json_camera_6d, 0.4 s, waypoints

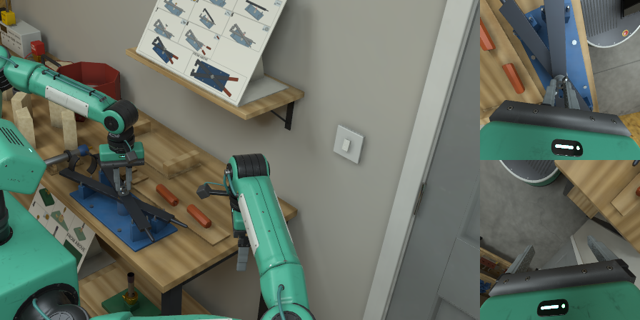R -1 199 1331, -9 85 53, -7 -53 84, 110. L -314 68 1574, -7 84 53, -96 8 -25, 17. Base. Camera 1830, 8 -85 -53
{"right": {"position": [-0.001, 0.199, 1.331], "rotation": [-0.994, -0.035, -0.104, -0.070, -0.532, 0.844], "gripper": 0.110}, "left": {"position": [-0.314, 0.068, 1.574], "rotation": [0.258, 0.531, -0.807, -0.964, 0.081, -0.254], "gripper": 0.017}, "base": [0.000, 0.000, 0.000]}

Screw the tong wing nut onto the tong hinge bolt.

{"right": {"position": [-0.001, 0.200, 1.331], "rotation": [-0.993, -0.028, -0.111, -0.079, -0.534, 0.842], "gripper": 0.110}, "left": {"position": [-0.314, 0.066, 1.571], "rotation": [0.255, 0.561, -0.788, -0.964, 0.086, -0.251], "gripper": 0.010}, "base": [0.000, 0.000, 0.000]}
